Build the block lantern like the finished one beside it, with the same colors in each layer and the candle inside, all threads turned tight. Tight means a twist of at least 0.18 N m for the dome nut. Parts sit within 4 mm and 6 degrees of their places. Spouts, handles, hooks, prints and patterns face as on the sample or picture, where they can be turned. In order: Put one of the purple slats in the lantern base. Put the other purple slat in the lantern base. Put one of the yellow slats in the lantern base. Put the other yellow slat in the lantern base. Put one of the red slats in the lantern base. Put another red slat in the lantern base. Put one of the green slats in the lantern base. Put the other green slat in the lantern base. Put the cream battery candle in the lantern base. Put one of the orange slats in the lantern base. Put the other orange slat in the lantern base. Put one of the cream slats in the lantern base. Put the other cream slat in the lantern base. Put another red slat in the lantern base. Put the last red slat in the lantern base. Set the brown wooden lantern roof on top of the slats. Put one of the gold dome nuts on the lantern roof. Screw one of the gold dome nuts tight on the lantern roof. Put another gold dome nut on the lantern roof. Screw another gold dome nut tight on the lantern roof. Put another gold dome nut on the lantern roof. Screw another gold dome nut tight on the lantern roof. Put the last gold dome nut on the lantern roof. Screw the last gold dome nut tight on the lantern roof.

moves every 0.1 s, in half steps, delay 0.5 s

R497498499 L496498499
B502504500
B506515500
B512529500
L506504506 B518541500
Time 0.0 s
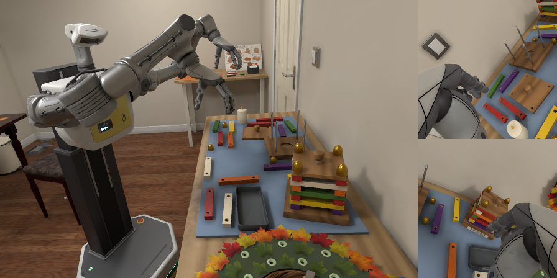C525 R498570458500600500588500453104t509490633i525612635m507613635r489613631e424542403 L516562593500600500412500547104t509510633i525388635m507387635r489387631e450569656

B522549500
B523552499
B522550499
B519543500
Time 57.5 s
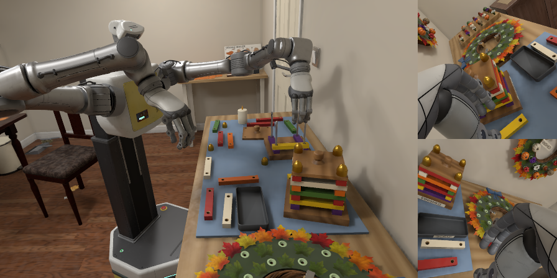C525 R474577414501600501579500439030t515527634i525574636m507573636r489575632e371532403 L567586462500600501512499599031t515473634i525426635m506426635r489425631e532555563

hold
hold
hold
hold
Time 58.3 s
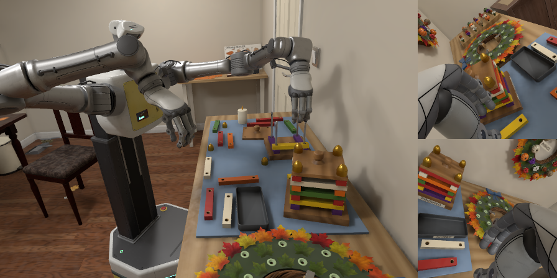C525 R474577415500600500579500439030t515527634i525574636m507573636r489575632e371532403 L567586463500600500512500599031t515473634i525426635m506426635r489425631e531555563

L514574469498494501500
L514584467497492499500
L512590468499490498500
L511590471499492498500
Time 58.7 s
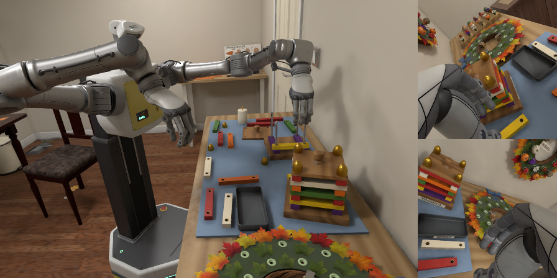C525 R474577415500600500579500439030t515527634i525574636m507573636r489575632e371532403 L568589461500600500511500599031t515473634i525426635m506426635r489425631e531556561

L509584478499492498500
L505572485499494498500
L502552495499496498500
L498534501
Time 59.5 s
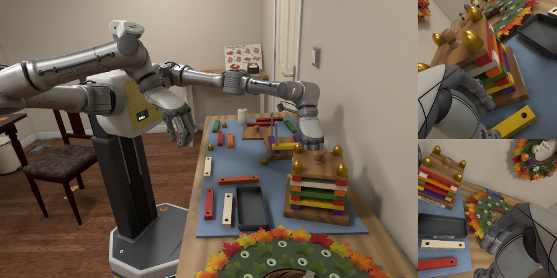C525 R474577415500600500579500439030t515527634i525574636m507573636r489575632e371532403 L573623449499600500501500600031t515473634i525426635m506426635r489425631e522571543

hold
hold
L494496506
hold
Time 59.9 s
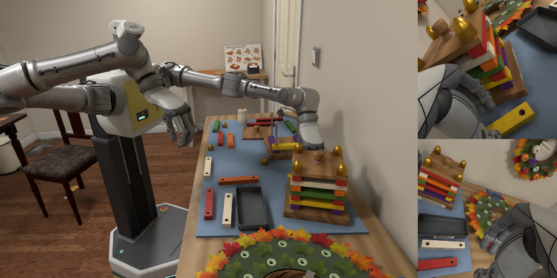C525 R474577415500600500579500439030t515527634i525574636m507573636r489575632e371532403 L574626448500600500500500600031t515473634i525426635m506426635r489425631e520574541

hold
hold
L494508506500502500500
L492520507
L494528506500502500500
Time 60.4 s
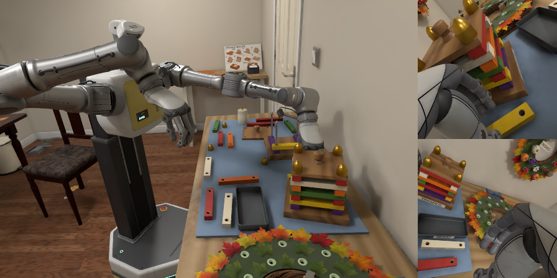C525 R474577415500600500579500439030t515527634i525574636m507573636r489575632e371532403 L573626448500600500500500600031t515473634i525426635m506426635r489425631e521574542

L496528506
L496526506
L496522506t500498500i500502500m500501500r500502500
L495512504t501495500i500505500m500504500r500505500
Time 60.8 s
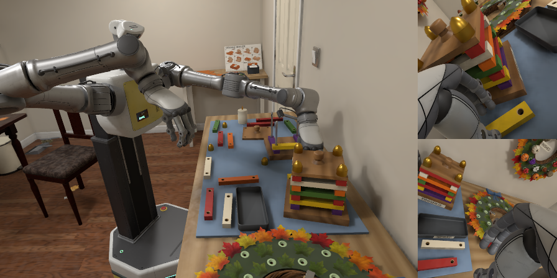C525 R474577415500600500579500439030t515527634i525574636m507573636r489575632e371532403 L573627449500600500501500600031t515473634i525426635m506426635r489425631e521574542

Lt501495500r500505500
L495496504t501496500i500505500m500504500r500505500
Lt500501500i500501500m500504500r500505500
Lm500504501r500506500
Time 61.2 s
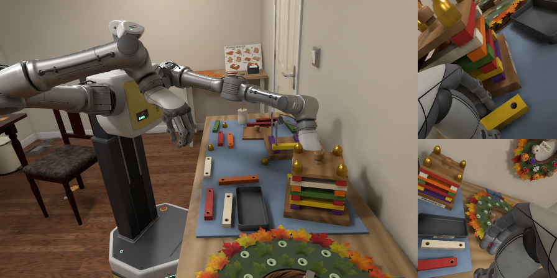C525 R474577415500600500579500439030t515527634i525574636m507573636r489575632e371532403 L573634449500600500502500600030t515473634i525427635m506426635r489426631e520577541

Lm500505500r500501500
Lt501494499i499503500m500500499r500501499
Lt502484496i499507498m500501498r500503499
L496494506t502478494i499511497m500503498r500503499
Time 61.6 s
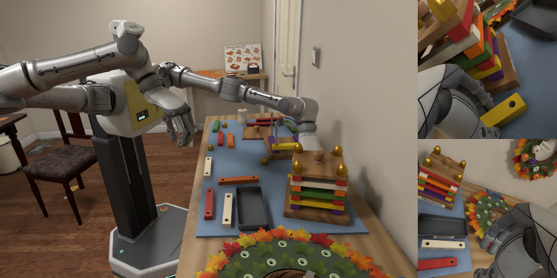C525 R474577415500600500579500439030t515527634i525574636m507573636r489575632e371532403 L573635448500600500502500600022t515469634i525431636m506431635r489431632e518578539

L496480506t502478493i499512496m500506498
L494462506t502479493i498513496r500504499e508480510
L493440511t502479493e518470519
L495418517t502479494
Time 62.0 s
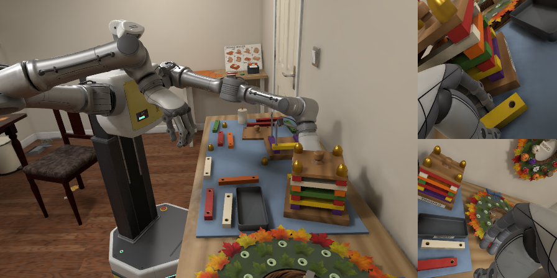C525 R474577415500600500579500439030t515527634i525574636m507573636r489575632e371532403 L573635448500600500502500600021t515469634i525432636m507433635r489434631e518578539

L496400525t502479494
L494394536498502501500t502479493r500504498
L493398551t502479493
L495406563500502500500t502479493e530458566
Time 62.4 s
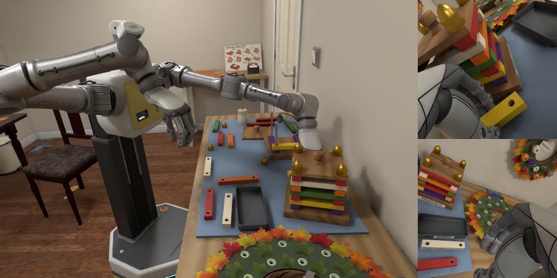C525 R474577415500600500579500439030t515527634i525574636m507573636r489575632e371532403 L573630448500600501502499600019t516468634i525432636m507433635r489434632e520576540

L496418576t502479493r500503499
L493428587501502502500t501479493
L494446600t501479493
L494456606499504503500t501479493
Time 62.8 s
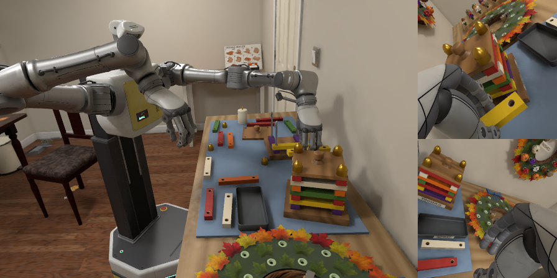C525 R474577415500600500579500439030t515527634i525574636m507573636r489575632e371532403 L572607455501600500503500600019t515468634i524433636m507433635r488435631e528566554

L493468611t501479493
L494478613501502502500t501479493e509496597
L494488613t501479493e503496597
L494494613501502502500t501479493e497504597
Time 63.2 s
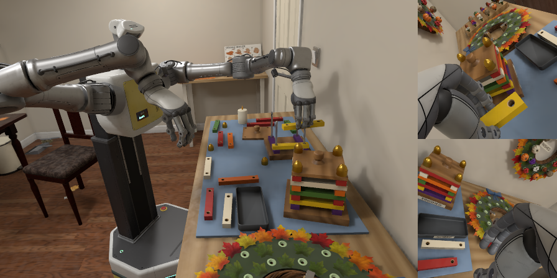C525 R474577415500600500579500439030t515527634i525574636m507573636r489575632e371531403 L571593470501600500504500600019t516468634i524433636m507433635r488435631e534560569

L494500606t501479493e492508590
L495506593501502502500t501479493e489508576
L497506569t501479493e489504557
L497506546t501479493
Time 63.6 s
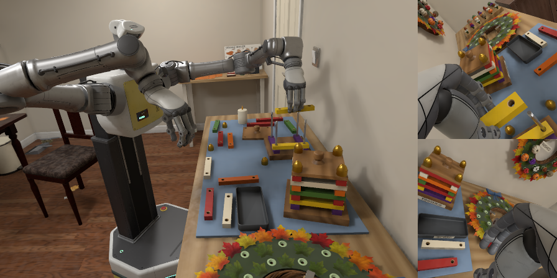C525 R474577415500600500579500439030t515527634i525574636m507573636r489575632e371532403 L570587496501600500505500600019t516468634i524433636m507433635r488435631e537559598

L497502522t501479493
L498502507t501479493
Lt501479493
Lt500479493
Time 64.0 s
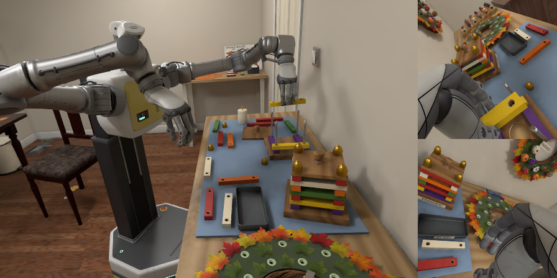C525 R474576416500600500579500439030t515527634i525574636m507573636r489575632e371532403 L569587515501600500506500600019t516468634i524433636m507433635r488435631e535560616

Lt500479493
Lt500479493
Lt500479493
L500500500t500479493
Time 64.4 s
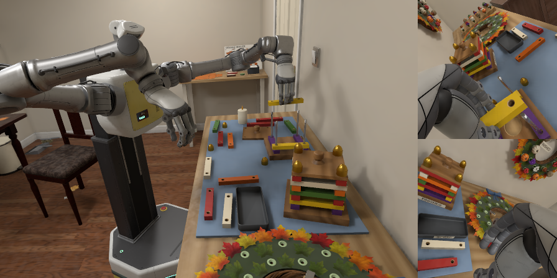C525 R474577415500600500579500439030t515527634i525574636m507573636r489575632e371532403 L569588518500600500506500600019t516468634i524433636m507433635r488435631e534560618

Lt500479493
Lt500479493
L498498501t500479493
Lt500479493
L498502501500502500500t500479493
L496514501500506500500t500479493
L496526501500508500500t500479493
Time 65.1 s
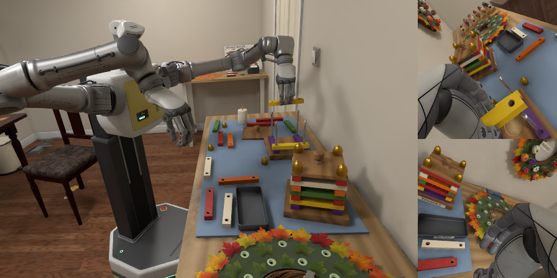C525 R474577416500600500579500439030t515527634i525574636m507573636r489575632e371532403 L569588518500600500506500600019t516468634i524433636m507433635r488435631e534560618

L496530501500506500500t500479493
L498528501t500479493
L499522503t500479493
L499518503t499479493
L497520503t499479493
L496534501t499479493
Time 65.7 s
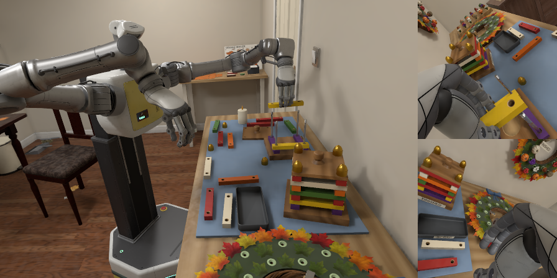C525 R474577415500600500579500439030t515527634i525574636m507573636r489575632e371532403 L569592518500600500511500599019t516468634i524433636m507433635r488435631e535563618

L498552501t499479493
L501570502t499479493
L499582503t499479493i499512496e498538501
L499582503t499479493e497538499
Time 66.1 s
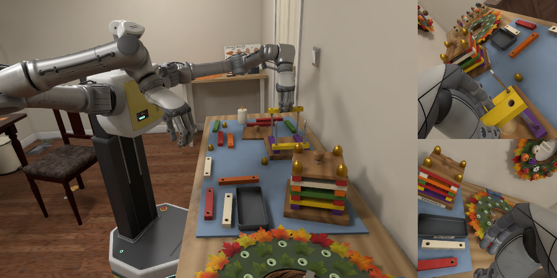C525 R474577416500600500579500439030t515527634i525574636m507573636r489575632e371532403 L569597518500600500511500599019t516468634i524433636m507433635r488434631e534566618

L498568501t499479493e497532499
L498550501t499479493
L496532501t499479493
L499516503t499488497i499507498m500503499r500502499
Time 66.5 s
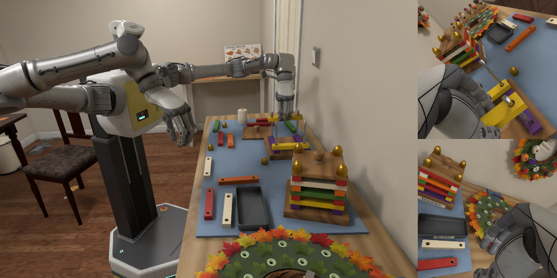C525 R474577416500600500579500439030t515527634i525574636m507573636r489575632e371532403 L569610518500600500511500599019t515468634i524433636m507433635r488435631e534573619

Lt500499500i500501500m500501500r500501500
Lt500501500i500499500m500499500r500499500
hold
Lt500500499i500499500m500499500r500498500
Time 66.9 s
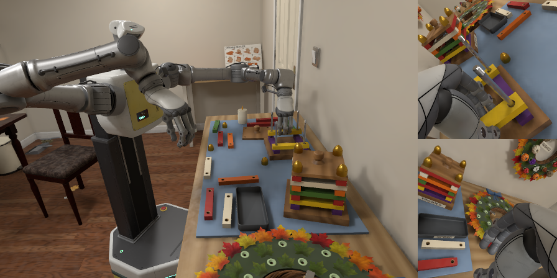C525 R474577416500600500579500439030t515527634i525574636m507573636r489575632e371532403 L569623518500600500511500599019t515468634i525433636m507433635r488435631e533578620

Li500499500m500498500
Lt499504500i500495500m500495500r500496500
L498498501m500496500r500496500
Lt500502500i500496500m500497500r500496500
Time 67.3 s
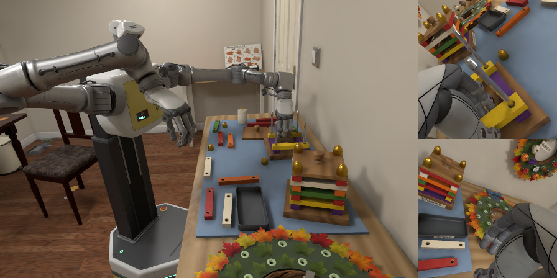C525 R474577416500600500579500439030t515527634i525574636m507573636r489575632e371532403 L569626518500600500511500599023t515471634i525431636m507432635r488433631e533579620

Lt500499500i500499500r500496500
hold
hold
Rt500499500i500501500m500501500r500501500 L498484501
L499468503m500499500
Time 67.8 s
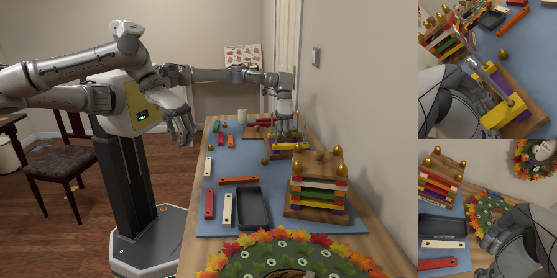C525 R474577416500600500579500439030t515527634i525574636m507573636r489575632e371532403 L569626518500600500511500599031t515474634i525426636m507427635r488429631e533579620

L497446503
R499500503 L496426501
R504506505498498501500 L498408501
R512518509500496500500 L499400503
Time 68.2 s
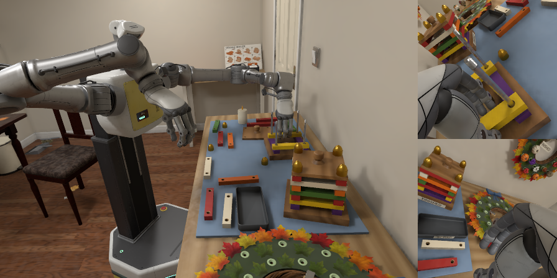C525 R474577416500600500579500439030t515527634i525574636m507573636r489575632e371532403 L569625518500600500511500599030t515473634i525426636m507427635r488426631e533579620

R520540514500488500500 L499398509
R525560516500480500500 L497400520500502500500e500446500
R530574517500472500500 L496414546
R528582518500466500500 L494430572500504500500
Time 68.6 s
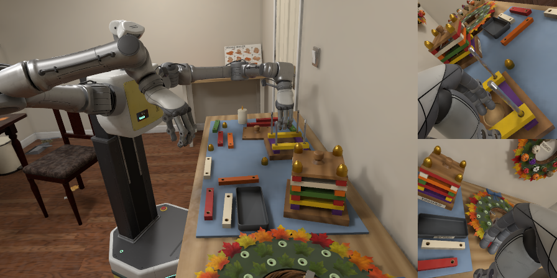C525 R474577416500600500579500439031t515527634i525574636m507574636r489575632e371532403 L568613518500600500511500599031t515473634i525426636m507426635r488426631e534574620

R526584518499464498500 L492448590501506502500
R525582516499464498500 L491460597501506502500
R524582515501464497500 L492472601501506502500
R522586513502464499500 L493478603
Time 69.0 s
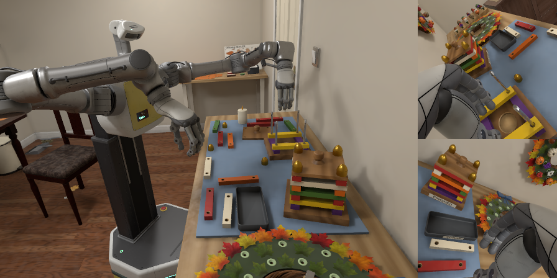C525 R479587418500600500585500448031t515527634i525574636m507574636r489576632e375534401 L568591520501600500512500599031t515473634i525426636m507426635r488426631e534563619

R519584510500470500500e531536491 L491482603501506502500
R513574508499476498500e525532493 L491486605501506502500
R506556506499484498500e519526495 L492490607501506502500e458480560
R501536504499490498500 L491492603
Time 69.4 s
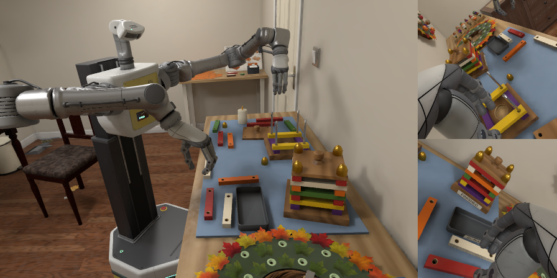C525 R485605422499600500596500472032t515527634i525574636m507574636r489576632e379541399 L567581539501600500516500599031t515473634i525426636m507426635r488426631e529557632

R499518503 L490496595502504499500
L492498584502504499500
L495498562
L497500539
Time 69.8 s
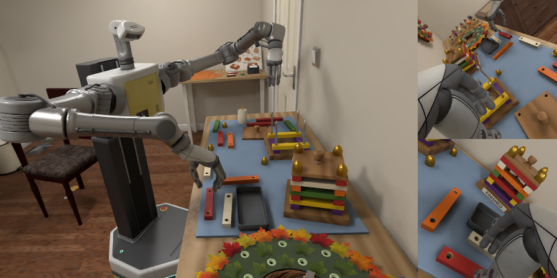C525 R489622423499600500600501493032t515527634i525574636m507574636r489576632e385548397 L566577561500600499519500598031t515473634i525426636m507426635r488426631e521554647

L497500520
hold
hold
hold
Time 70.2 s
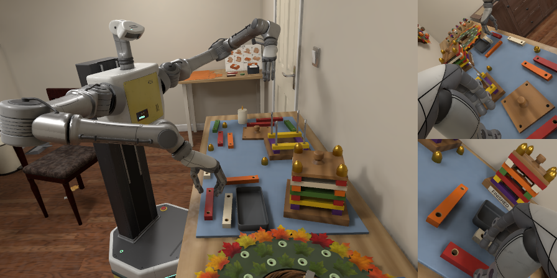C525 R489626424500600499600500496032t515527634i525574636m507574636r489576632e386550397 L564576581501600499522500598031t515473634i525426636m507426635r488426631e511550659

hold
hold
R497498499 L497498499
hold
L497498499
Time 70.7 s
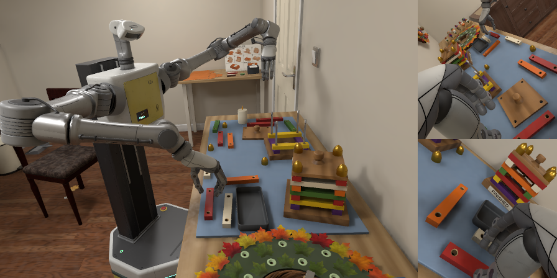C525 R490626424500600499600500496032t515527634i525574636m507574636r489576632e386550397 L564577584500600500522500598031t515473634i525426636m507426635r488426631e508549662

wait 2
R497510499500498500500
R497522499500496500500
R497530499
R498528501t500502500i500498500m500498500r500497500
R496526501t501505500i500494500m500494500r500494500
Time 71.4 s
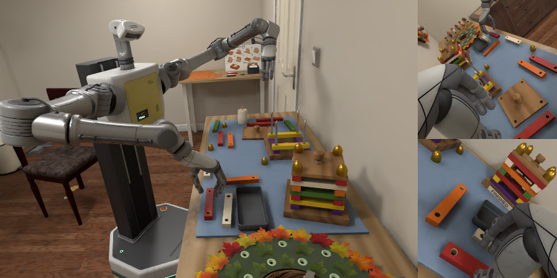C525 R489626424500600499600500496032t515527634i525574636m507574636r489576632e386550397 L564577584500600500522500598031t515473634i525426636m507426635r488426631e508549661

R496522501t501505500r500494500
R498514501t501505500i500494500m500494500r500494500
Rt500499500i500494500m500494500r500494500
Rt500504499i499497499m500499499r500494499
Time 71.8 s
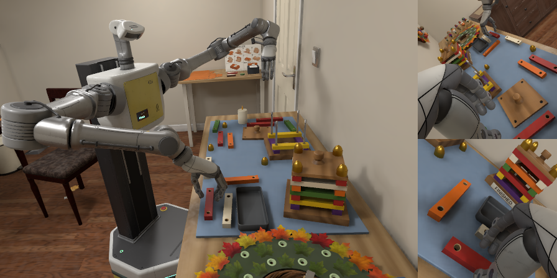C525 R489631423500600499600500497031t515527634i525574636m507574636r489575632e387552396 L564576584500600500522500598031t515473634i525426636m507426635r488426631e508549661

Rt501513496i499495498m499498498r500497499
Rt502523493i499492497m499497498r500497499
Rt502523493i499490497m500495498
R498496501t502522493i498489496m500494498
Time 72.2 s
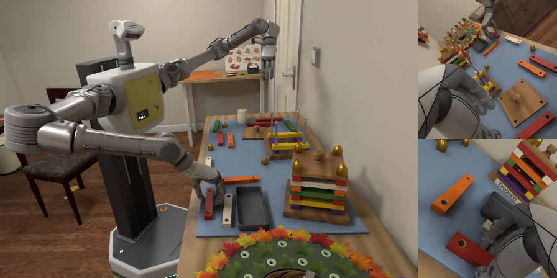C525 R489635423500600500600500497021t515531635i525568636m507568636r489568632e388554396 L564576584500600500522500598031t515473634i525426636m507426635r488426631e508549661

R498484501t502521493
R501466504t502521493
R513448519t502521493
R527436539t502521493i499488496r500496498
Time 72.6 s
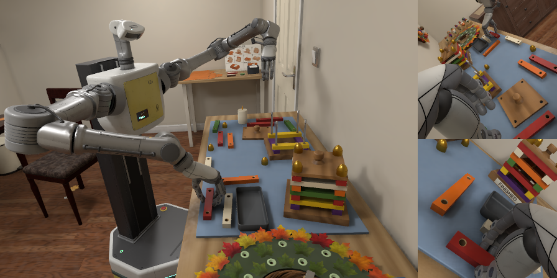C525 R489635423500600499600500497019t516532634i525567635m506567635r489566632e388555396 L564576584500600500522500598031t515473634i525426636m507426635r488426631e508549661

R542434557t501521493
R554440568t501521493e574480509
R561446576t501521493r500497499e588480515
R563450579t501521493e592486518
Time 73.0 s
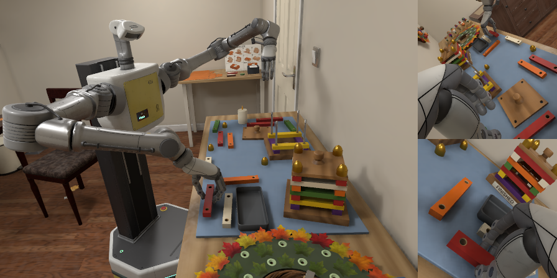C525 R490630424500600499600500497019t516532634i524567635m506567635r489566632e387553396 L564576584500600500522500598031t515473634i525426636m507426635r488426631e508549661

R561454580t501521493e594488523
R561458580t501521493e594486530
R563462581t501521493e594484536
R563464581t501521493e594484542
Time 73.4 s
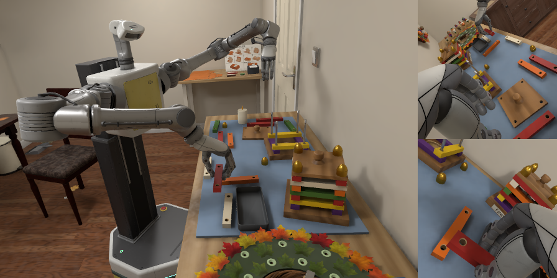C525 R500617436500600500600500497019t516532634i525567635m506567635r489566631e397549397 L564577584500600500522500598031t515473634i525426636m507426635r488426631e508549661

R563464581t501521493m500495498
R563464581t501521493
R563466581t501521493
R563466581t501521493
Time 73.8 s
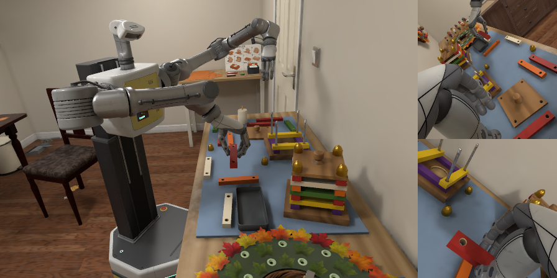C525 R516607456500600500600500497019t516532634i525567635m506567635r489566631e422544405 L564577584500600500522500598031t515473634i525426636m507426635r488426631e508549661

R563468581t500521493
R563468581t500521493
R563470581t500521493
R562470582501500497500t500521493
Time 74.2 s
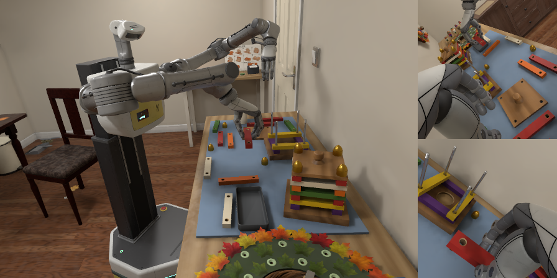C525 R531600474499600499600501497019t516532634i525567635m506567635r489566631e441541416 L564577584500600500522500598031t515473634i525426636m507426635r488426631e508549661

R557474575t500521493
R552478566t500521493
R539482550t500521493
R524488532t500521493
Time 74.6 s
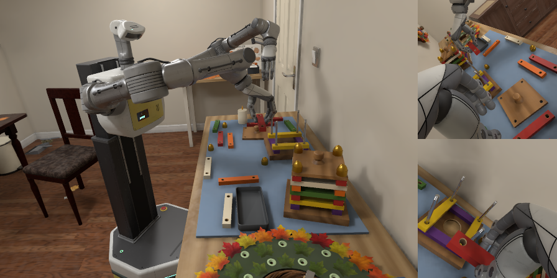C525 R543594490499600499600501497019t516532634i525567635m506567635r489566631e453539427 L564577584500600500522500598031t515473634i525426636m507426635r488426631e508549661

R509492512t500521493
Rt500521493
R497496497t500521493
Rt500521493
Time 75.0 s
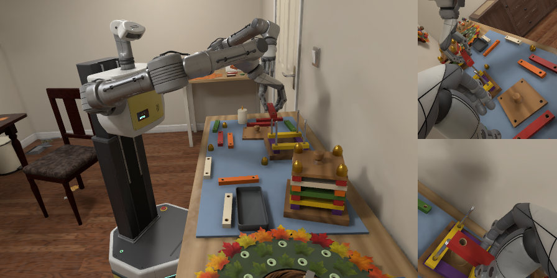C525 R557589507499600500600501497019t516532634i525567635m506567635r489566631e467538447 L564577584500600500522500598031t515473634i525426636m507426635r488426631e508549661

R497500499t499521493
R497510497500496500500t499521493
R496522495500494500500t499521493
R497526497t499521493
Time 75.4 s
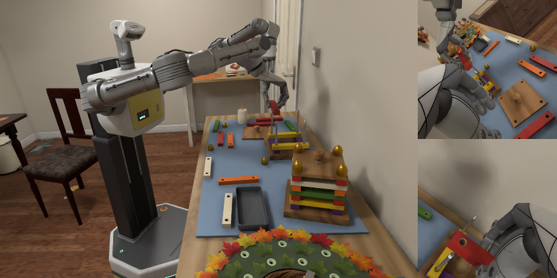C525 R558588508500600500600500497019t516532634i525567635m506567635r489566631e468537449 L564577584500600500522500598031t515473634i525426636m507426635r488426631e508549661

R497528497t499521493
R497522499t499521493
R497516499t499521493
R496516499t499521493
R496522499t499521493
